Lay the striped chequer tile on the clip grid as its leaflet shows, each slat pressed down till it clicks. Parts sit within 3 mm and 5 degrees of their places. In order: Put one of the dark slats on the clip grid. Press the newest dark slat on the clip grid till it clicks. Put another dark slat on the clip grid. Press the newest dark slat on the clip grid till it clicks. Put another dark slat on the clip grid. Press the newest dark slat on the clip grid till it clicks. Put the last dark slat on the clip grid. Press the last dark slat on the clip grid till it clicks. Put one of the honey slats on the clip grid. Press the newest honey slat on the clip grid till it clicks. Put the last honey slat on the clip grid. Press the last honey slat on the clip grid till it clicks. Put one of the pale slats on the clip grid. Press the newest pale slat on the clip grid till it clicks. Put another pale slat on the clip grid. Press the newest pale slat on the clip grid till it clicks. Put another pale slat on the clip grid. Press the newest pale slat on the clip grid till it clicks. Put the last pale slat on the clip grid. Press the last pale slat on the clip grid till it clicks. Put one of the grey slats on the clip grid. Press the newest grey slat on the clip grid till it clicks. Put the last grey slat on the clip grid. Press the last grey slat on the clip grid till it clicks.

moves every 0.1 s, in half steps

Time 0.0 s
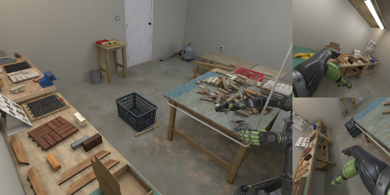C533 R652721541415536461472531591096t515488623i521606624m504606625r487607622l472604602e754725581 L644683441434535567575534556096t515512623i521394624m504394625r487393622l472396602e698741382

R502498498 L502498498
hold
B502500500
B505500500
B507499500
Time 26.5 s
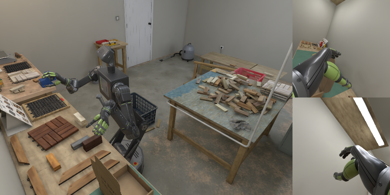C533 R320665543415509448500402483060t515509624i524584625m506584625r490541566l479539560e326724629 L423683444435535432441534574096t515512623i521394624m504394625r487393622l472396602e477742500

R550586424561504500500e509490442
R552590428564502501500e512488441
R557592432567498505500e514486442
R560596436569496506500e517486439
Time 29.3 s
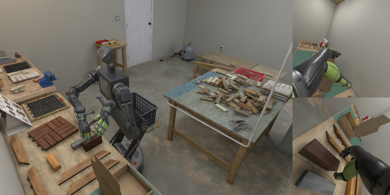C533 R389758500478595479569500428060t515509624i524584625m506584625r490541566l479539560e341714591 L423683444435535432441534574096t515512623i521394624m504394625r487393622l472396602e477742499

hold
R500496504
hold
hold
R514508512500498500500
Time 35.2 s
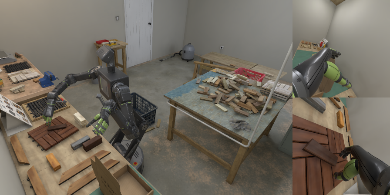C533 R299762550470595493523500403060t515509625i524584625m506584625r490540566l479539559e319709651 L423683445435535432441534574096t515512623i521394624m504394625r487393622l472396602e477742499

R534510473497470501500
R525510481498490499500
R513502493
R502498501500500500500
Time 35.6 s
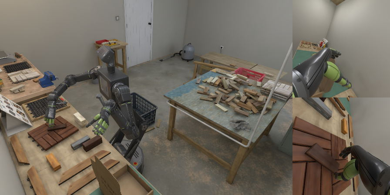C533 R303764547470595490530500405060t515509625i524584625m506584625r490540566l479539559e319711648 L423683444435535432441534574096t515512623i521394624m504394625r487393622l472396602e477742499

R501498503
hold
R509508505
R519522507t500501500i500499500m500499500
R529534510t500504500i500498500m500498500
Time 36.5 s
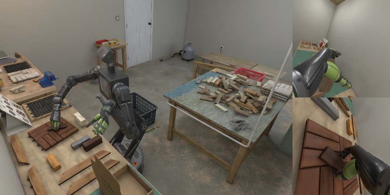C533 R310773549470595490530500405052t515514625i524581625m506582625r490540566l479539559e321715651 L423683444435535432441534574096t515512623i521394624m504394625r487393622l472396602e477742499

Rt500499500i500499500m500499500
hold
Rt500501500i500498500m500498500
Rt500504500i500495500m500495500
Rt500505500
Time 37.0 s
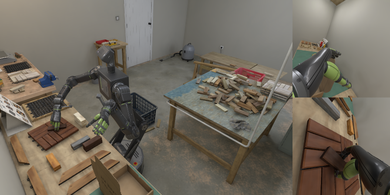C533 R311774549470595490530500405047t515516624i524578625m506578625r490540566l479539559e321715651 L423683444435535432441534574096t515512623i521394624m504394625r487393622l472396602e477742499

Rt500504500i500495500m500495500
Rt500502500i500499500m500499500
Rt501519496i499491499m500491498r500500498l500500499
Rt503536489i498483497m499484495r500500497l500500497
Rt504541485i498479495m499480493r500500497l501500497
Rt503537487i498481495m499481493r500500497l501501497
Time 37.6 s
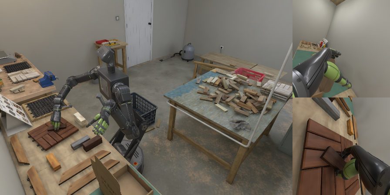C533 R311774549471595490530500405041t515520624i523576625m506576625r490540563l479539557e321715651 L423683444435535432441534574096t515512623i521394624m504394625r487393622l472396602e477742499

Rt503535489i499480496m500481494r500500497
Rt502531491i499483497m500483495r500500497l500500498
Rt501523494i499487498m500487497r500500497l500500498
Rt501517496i499490498m499490497l500501498
Rt501515497i499492499m499492498r500501497l500501498
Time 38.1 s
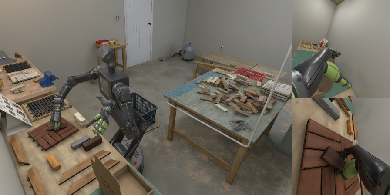C533 R311774549471595490530499405041t515519624i524576625m507576625r490540559l479540553e321715651 L423683444435535432441534574096t515512623i521394624m504394625r487393622l472396602e477742499

R498486504t501510498i500494499m500494498l500501498
R494466508t501512498i500493499m500493498r500501498
R470454523500506500500t501517497i499491499m500491498r500501499l500501499
R443456545500518500500t501524495i499488498m499488497r500502499
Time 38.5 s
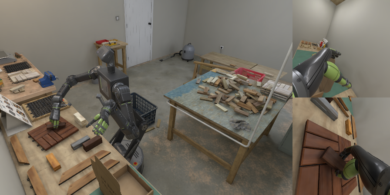C533 R308769551470595491529500404042t515518624i524575625m507575625r490541557l478541551e321713653 L423683444435535432441534574096t515512623i521394624m504394625r487393622l472396602e477742499

R419468562500530500500t502529493i499486497m499486496
R407482572500538500500t502528493
R401490575500546500500t502526493i499487497m500487496
R401492575500552500500t501525494m500488497e505486534
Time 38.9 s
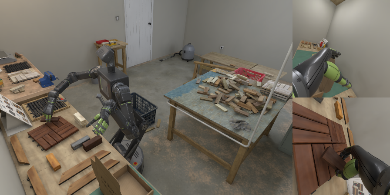C533 R289765566469595500502500400041t515519624i524575625m506575625r490543556l478542551e321709663 L423683445435535432441534574096t515512623i521394624m504394625r487393622l472396602e477742499

R399492574499556502500t501524494i499488498e502484526
R400494573499556502500
R402494574500556500500t502523495i499489498m499489497
R401492575502556501500t502522495
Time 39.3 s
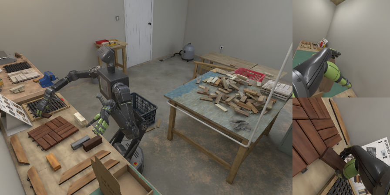C533 R267764582472595512461500408041t515519624i524575625m507575625r490543556l478542551e322707667 L423683445435535432441534574096t515512623i521394624m504394625r487393622l472396602e477742499

R399492574501552503500t502521495i499490498
R400494573501546503500m500490497
R409498568499538502500
R419500562499528502500t502522495i498489498m500489497
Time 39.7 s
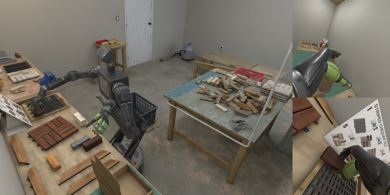C533 R245764598478595521431500427041t515519624i524575625m507575625r490543556l478542551e321707664 L423683445435535432441534574096t515512623i521394624m504394625r487393622l472396602e477742499

R441508546501516503500
R464514527
R486512511
hold
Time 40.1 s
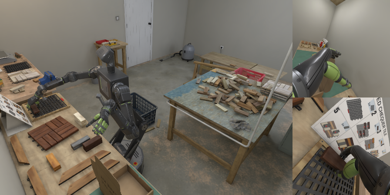C533 R236767605479595523426500432041t515519624i523575625m507575625r490543556l478542551e320708660 L423683445435535432441534574096t515512623i521394624m504394625r487393622l472396602e477742499

R502498501500500500500
hold
R503498499
R496498491
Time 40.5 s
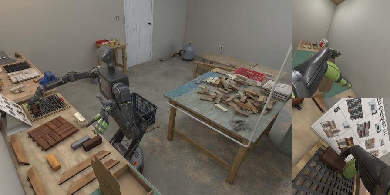C533 R236767605479595523426500432041t515519624i523575625m507575625r490543556l478542551e320708660 L423683445435535432441534574096t515512623i521394624m504394625r487393622l472396602e477742499

R487498482500498500500
R483496476500496500500
R483496476498496499500
R489510483491498504500
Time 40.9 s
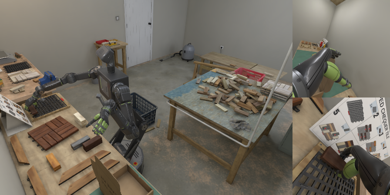C533 R232767601479595522428500431041t515519624i523575625m507575625r490543556l478542551e319708652 L423683445435535432441534574096t515512623i521394624m504394625r487393622l472396602e477742499

R496532494480500508500
R503538504479500510500t501523495m499488497
R504524506485500508500e509516518
R503510504493500505500e503504508
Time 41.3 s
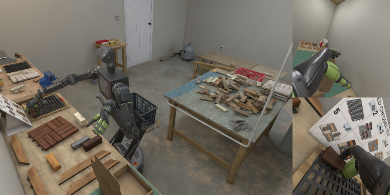C533 R232774600474596510428488431041t515519624i523575625m506575625r490543556l478542551e321713655 L423683445435535432441534574096t515512623i521394624m504394625r487393622l472396602e477742499

R500504504498500504500
R501506503504500505500
R502506501508500506500
R506504501506500505500
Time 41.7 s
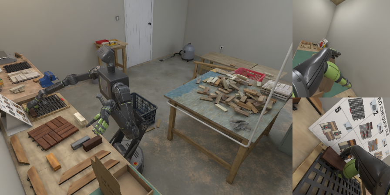C533 R231775600471595511429486431041t515519624i523575625m506575625r490543556l478542551e321713655 L423683445435535432441534574096t515512623i521394624m504394625r487393622l472396602e477742499

R507504504504500500500
R507504504505500496500
R504506502509500491500t501520496i500490498m500490497
R503506499t500509499i500495500m500495499
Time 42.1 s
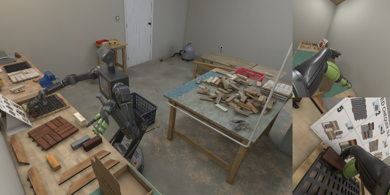C533 R232775600472595516428490431041t515519624i523575625m506575625r490543556l478542551e321713654 L423683445435535432441534574096t515512623i521394624m504394625r487393622l472396602e477742499

R504506502505500496500t500499500i500501500m500501500
R504506502t500498500i500503500m500503500
Rt501496500i500504500m500504500
Rt501493500i500506500m500506500r500498502l500499501
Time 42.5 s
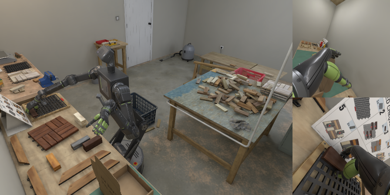C533 R232776600473595518428493431046t514516624i523578625m506578625r490543556l478542551e321713653 L423683444435535432441534574096t515512623i521394624m504394625r487393622l472396602e477742499

Rt501495500i500504500m500504500r500498506l501498505
Rt500498500r500500505l500499504
Rr500500503l500499503
R502486501r500500502l500500502
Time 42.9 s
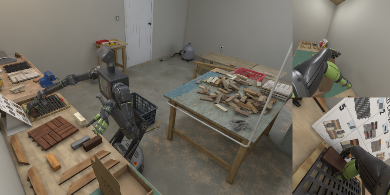C533 R232776600474595518428493431056t515511624i523582626m506582625r490541561l478540555e321713653 L423683445435535432441534574096t515512623i521394624m504394625r487393622l472396602e477742499

R502470501
R501466503496500498500r500500502l501500502
R502470501490498497500r500500502
R494478495486496497500r500500502l500500502
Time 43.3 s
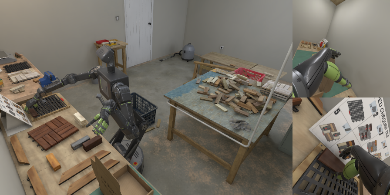C533 R232771600474596515429491431056t515511625i523582626m506582625r490541564l479540558e320711655 L423683445435535432441534574096t515512623i521394624m504394625r487393622l472396602e477742499

R481484484483496498500
R472492475481496497500r500499501
R471496474482496495500r500499501l501499501
R481498479487496498500
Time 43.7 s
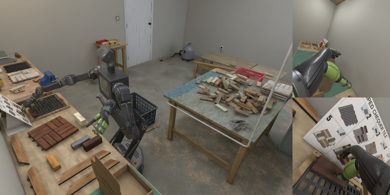C533 R227769596477597503430485430056t515511625i523582626m506582625r490540565l478540559e319711646 L423683445435535432441534574096t515512623i521394624m504394625r487393622l472396602e477742499

hold
hold
hold
hold
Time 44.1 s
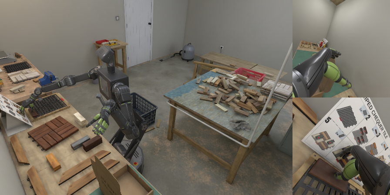C533 R226769594477597499431483430056t515511624i523582626m506582625r490540566l479539560e319711643 L423683445435535432441534574096t515512623i521394624m504394625r487393622l472396602e477742499

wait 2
R503496499
Rt500501500
hold
R504498500
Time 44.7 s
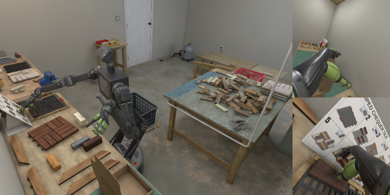C533 R226769593477597499431483430055t515512625i523582626m506582625r490540566l479539560e319711643 L423683445435535432441534574096t515512623i521394624m504394625r487393622l472396602e477742499

hold
R504502502
R501512503
R500522504
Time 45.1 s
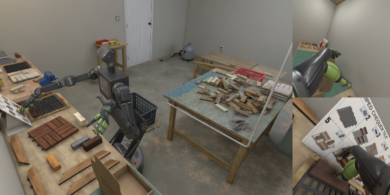C533 R226769593477597499431482430055t514512624i523582626m506582625r490540566l479539560e319711642 L423683445435535432441534574096t515512623i521394624m504394625r487393622l472396602e477742499

R500528504t501500500
R501532507
R501532507t502494501
R503528508t503489501
